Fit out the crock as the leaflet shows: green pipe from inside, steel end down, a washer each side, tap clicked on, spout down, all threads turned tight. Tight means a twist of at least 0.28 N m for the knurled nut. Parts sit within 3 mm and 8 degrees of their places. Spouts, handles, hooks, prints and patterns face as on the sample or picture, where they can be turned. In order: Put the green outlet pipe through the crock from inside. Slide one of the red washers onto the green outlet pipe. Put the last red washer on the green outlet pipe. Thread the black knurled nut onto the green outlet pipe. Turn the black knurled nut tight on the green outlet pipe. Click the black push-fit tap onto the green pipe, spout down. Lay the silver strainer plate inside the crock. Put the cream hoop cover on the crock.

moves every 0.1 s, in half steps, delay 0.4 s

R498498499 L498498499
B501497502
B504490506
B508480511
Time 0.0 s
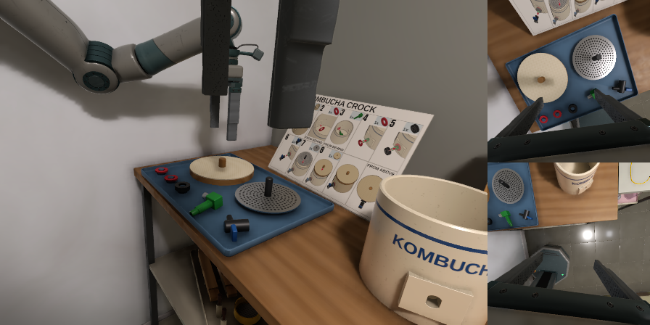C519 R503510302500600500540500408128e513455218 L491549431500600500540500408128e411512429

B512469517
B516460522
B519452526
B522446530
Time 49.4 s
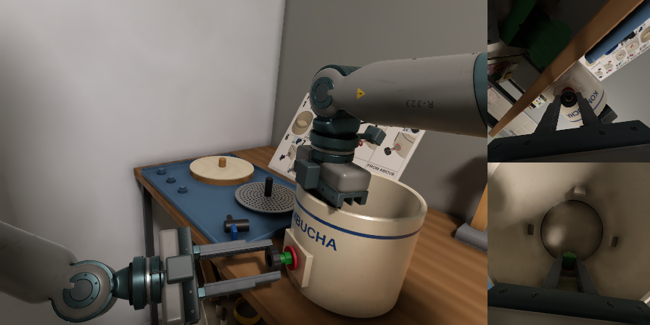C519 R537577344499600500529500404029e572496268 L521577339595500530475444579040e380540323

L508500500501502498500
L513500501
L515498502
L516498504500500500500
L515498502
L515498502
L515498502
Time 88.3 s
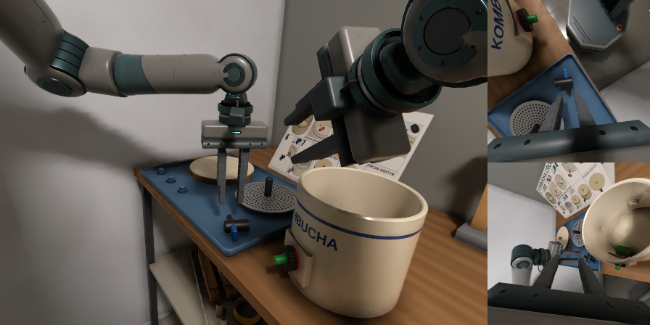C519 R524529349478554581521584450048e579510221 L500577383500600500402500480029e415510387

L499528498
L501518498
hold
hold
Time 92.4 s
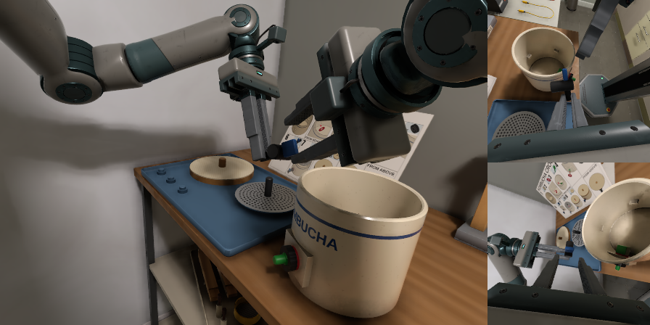C519 R524529349478554581521584450048e579510221 L515544367520584450433475430012e421512385

R481540563501502498500
R483540562
R485534552
R488526540
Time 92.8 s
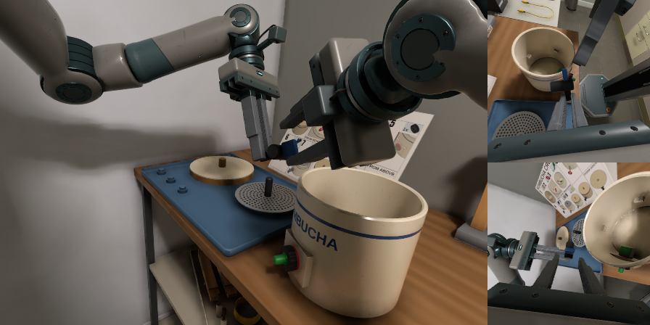C519 R523533355477554581521584450048e576513226 L515544367520585451433475430012e421512385

R493516527
R496510516
hold
hold
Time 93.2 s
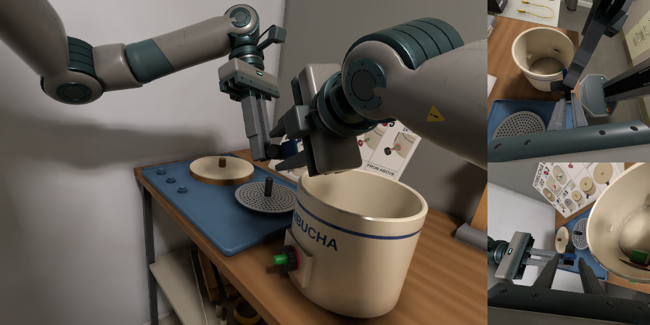C519 R520539364478553582521584450048e571516233 L515544367520584451433475430012e421512385

hold
R499498498500500500460
R499498498500500500460
R499498498500500500460
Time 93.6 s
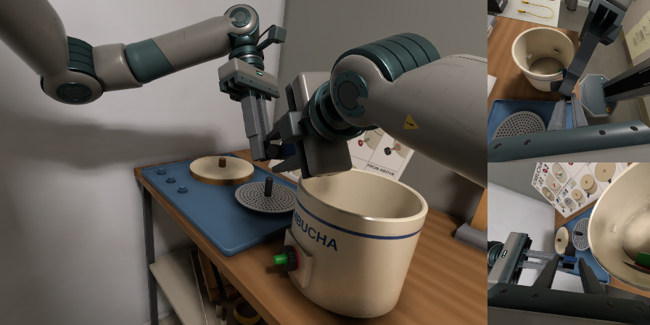C519 R520540366479553582521584450048e570517235 L515544367520584450433475430012e421512385

R499498498500500500490
R499498498500500500490
R499498496500500500490
hold
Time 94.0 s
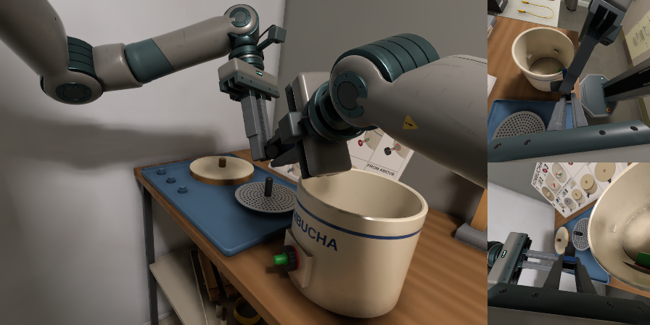C519 R520541366479554582521584450026e570517235 L515544367520584450433475430012e421512385

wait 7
L499498498500500500522
hold
hold
R499496496
hold
hold
hold
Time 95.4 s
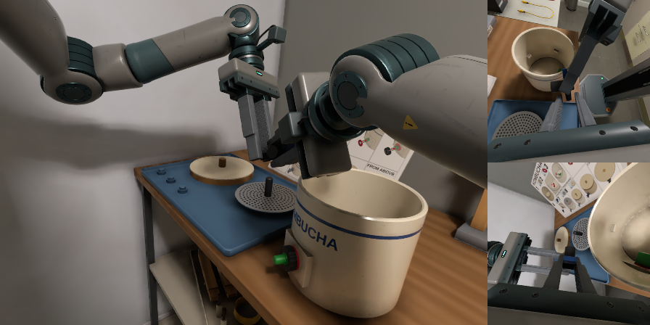C519 R520541366479554582521584450026e570517235 L515544367520584450433475430034e421512385

R499498498
hold
L499498496
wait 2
L496478507
L489454521e494460533
L482420542e491434552
R499496496 L481398553503498503514e489406569
R493490489493498498500 L499396542511490511500e517402566
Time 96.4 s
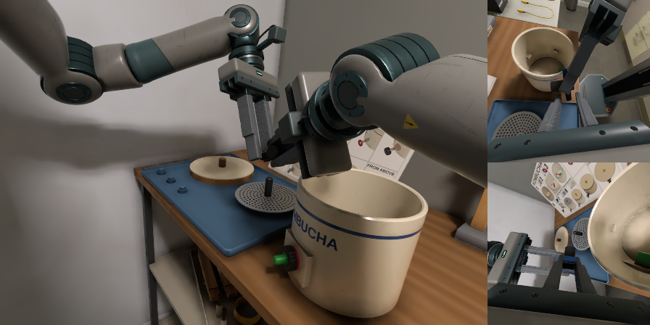C519 R520540366479554582521584450026e570517235 L515544367520584450433475430034e421512385

R488484478484496494500 L524406521520482520500e549400560
R478480464474496488500 L547430490526474526500e577416542
R470486450466496482500 L562454467526468528500e594424529
R464502441460500475500 L567476449526462526500e603440514
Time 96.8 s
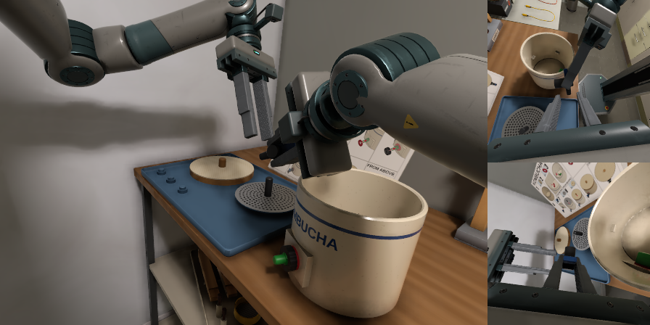C519 R520540366479554582521584450026e570517235 L512533373520585451434475429048e419504391

R458518436459502471500 L569492438525460524500e605446505
R460536436460506467500 L567506431522458521500e606464493
R463548437462510465500 L564516427522456519500e606480480
R468562440464512464500 L559526426519454518500e600478478
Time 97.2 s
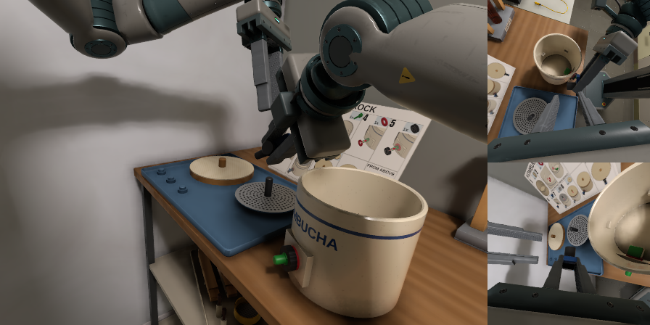C519 R516538361481565573527575440026e573513240 L519523373514592464447476418048e428490399

R473568443466514464500 L553532426519452516500e596486471
R476576446468516463500e452496579 L546536432518450514500e586494467
R480580447469516461500e459480589 L539538436518450512500e580496466
R485584452471516460500e464464598 L532542442516450512500e572492469
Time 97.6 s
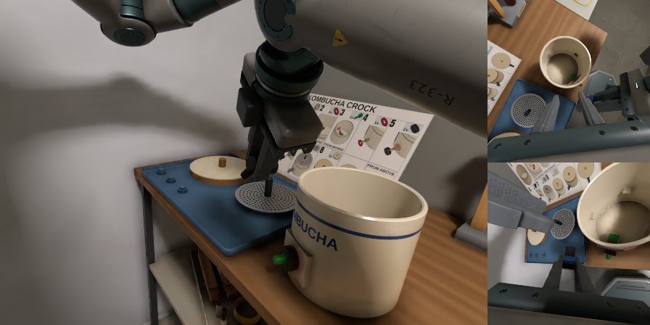C519 R510545351498583556537553424026e568511254 L531525361508598480473483405048e448483398

R490586455471518460500e458460600 L526542448515450510500e564498469
R495588458471518460500e450462600 L518540458513454509500
R499588459473518460500e438466595 L512536466512460507500
R503584464475518461500e433474584 L506528476509468504500e527510478
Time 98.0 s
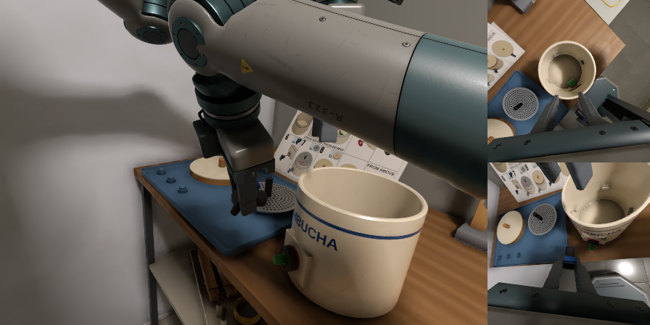C519 R506558343520589541539532413026e561510267 L538531351504600491500491400048e461481394

R509574471479516466500e438480570 L502520483507476502500e520500489
R523554484485512475500e463472555 L501512487504484501500
R536532495490508486500e492460541
R538514502e512456528
